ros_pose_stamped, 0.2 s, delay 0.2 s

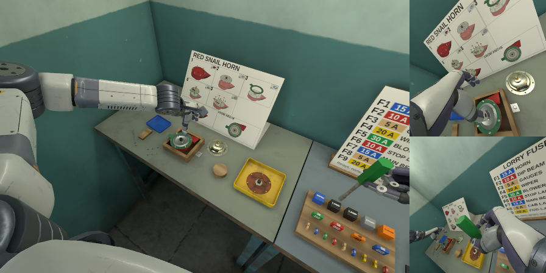R 475 -220 261, 8 95 -31, 100 -8 0, 11, tips 15 29 124, 15 65 125, 7 45 63, -10 43 56, -22 42 51. L 587 302 118, 1 2 -100, -100 -6 -1, 73, tips 15 -4 125, 24 -92 126, 6 -93 125, -10 -40 65, -21 -39 59. Base. Head 24 48. Camera 122 32 645, 61 27 -74, 41 -91 0
right_pose: {position: {x: 0.4745, y: -0.2203, z: 0.2612}, orientation: {x: -0.596, y: -0.548, z: -0.431, w: 0.399}}
right_gripper: {position: 0.0111}
right_thumb: {thumb_x: 0.0149, thumb_y: 0.0288, thumb_z: 0.1239}
right_index: {index_x: 0.0152, index_y: 0.0647, index_z: 0.1253}
right_middle: {middle_x: 0.0069, middle_y: 0.0450, middle_z: 0.0631}
right_ring: {ring_x: -0.0100, ring_y: 0.0431, ring_z: 0.0559}
right_little: {little_x: -0.0220, little_y: 0.0420, little_z: 0.0505}
left_pose: {position: {x: 0.5869, y: 0.3016, z: 0.1175}, orientation: {x: -0.727, y: 0.686, z: 0.001, w: 0.010}}
left_gripper: {position: 0.0731}
left_thumb: {thumb_x: 0.0152, thumb_y: -0.0043, thumb_z: 0.1248}
left_index: {index_x: 0.0235, index_y: -0.0920, index_z: 0.1257}
left_middle: {middle_x: 0.0064, middle_y: -0.0928, middle_z: 0.1252}
left_ring: {ring_x: -0.0097, ring_y: -0.0402, ring_z: 0.0651}
left_little: {little_x: -0.0211, little_y: -0.0392, little_z: 0.0585}
base: {forward: 0.0000, left: 0.0000, turn_left: 0.000}
head: {pan: 0.420, tilt: 0.838}

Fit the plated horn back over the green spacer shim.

right_pose: {position: {x: 0.4744, y: -0.2204, z: 0.2615}, orientation: {x: -0.596, y: -0.548, z: -0.431, w: 0.399}}
right_gripper: {position: 0.0000}
right_thumb: {thumb_x: 0.0165, thumb_y: 0.0407, thumb_z: 0.1209}
right_index: {index_x: 0.0170, index_y: 0.0519, index_z: 0.1212}
right_middle: {middle_x: 0.0069, middle_y: 0.0451, middle_z: 0.0632}
right_ring: {ring_x: -0.0101, ring_y: 0.0433, ring_z: 0.0558}
right_little: {little_x: -0.0216, little_y: 0.0421, little_z: 0.0504}
left_pose: {position: {x: 0.6097, y: 0.2141, z: 0.1033}, orientation: {x: -0.801, y: 0.598, z: 0.001, w: 0.004}}
left_gripper: {position: 0.0770}
left_thumb: {thumb_x: 0.0153, thumb_y: -0.0013, thumb_z: 0.1242}
left_index: {index_x: 0.0236, index_y: -0.0925, index_z: 0.1251}
left_middle: {middle_x: 0.0064, middle_y: -0.0929, middle_z: 0.1252}
left_ring: {ring_x: -0.0105, ring_y: -0.0403, ring_z: 0.0661}
left_little: {little_x: -0.0210, little_y: -0.0384, little_z: 0.0595}
head: {pan: 0.418, tilt: 0.837}
